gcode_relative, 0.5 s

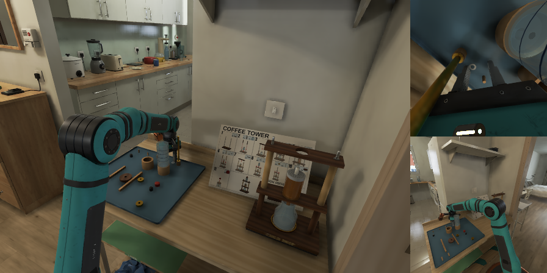R 796 -163 16, 0 0 -100, -65 76 0, 41. Base. Camera -217 -338 676, 90 -1 -44, 1 -100 4

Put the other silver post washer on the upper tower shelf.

G91 G1 X0.5 Y0.4 Z0.1 A0.0 B0.0 C0.0 S35.2
